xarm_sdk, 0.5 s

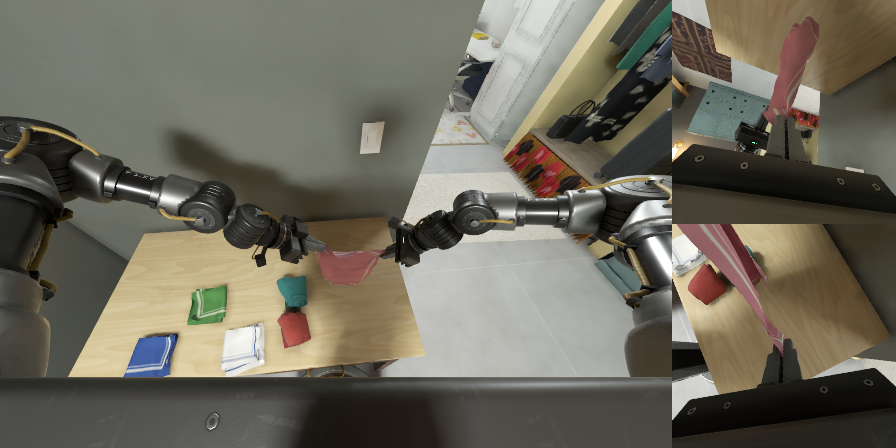R 482 -154 1016, 18 48 -86, 98 -17 11, 2. L 453 45 1109, 21 -67 -71, 96 29 0, 2. Base. Head 0 52. Camera 125 0 1629, 61 0 -79, 0 -100 0
right.set_servo_cartesian([482.0, -153.6, 1015.6, 172.9, -30.0, 83.9])
right.set_gripper_position(14)
left.set_servo_cartesian([452.5, 44.9, 1108.9, 179.6, 44.9, 106.7])
left.set_gripper_position(14)
base.move(0.0, 0.0, 0.0)
head.move(0.0, 52.1)

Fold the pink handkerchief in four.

right.set_servo_cartesian([474.1, -172.8, 1073.4, 177.3, -14.8, 91.6])
right.set_gripper_position(2)
left.set_servo_cartesian([449.4, 44.9, 1101.5, 180.1, 44.9, 99.1])
left.set_gripper_position(0)
